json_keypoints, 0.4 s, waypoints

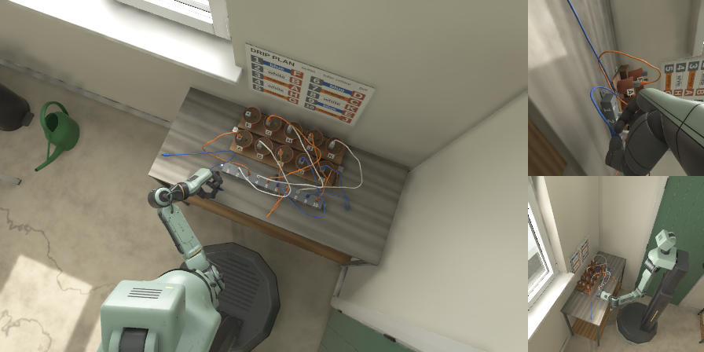R 438 139 57, 4 -69 -73, 100 1 5, 1, tips 22 41 129, 24 68 131, 8 55 76, -13 52 67. Base. Camera 212 -150 1519, 23 10 -97, 38 -93 0
{"arm": {"points": [432.3, 221.4, 144.5, 427.1, 138.9, 56.9, 448.1, 139.1, 58.0], "thumb": [21.9, 41.4, 129.4], "index": [24.4, 68.5, 130.6], "middle": [7.9, 54.5, 76.1], "ring": [-13.3, 52.0, 67.4]}, "base": [0.0, 0.0, 0.000]}

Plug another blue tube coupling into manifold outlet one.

{"arm": {"points": [429.6, 220.8, 204.8, 433.4, 153.4, 105.1, 452.7, 150.6, 109.8], "thumb": [23.9, 53.4, 123.9], "index": [26.4, 58.0, 125.1], "middle": [8.0, 54.1, 75.4], "ring": [-13.3, 52.1, 67.4]}, "base": [0.3, 0.0, 0.000]}
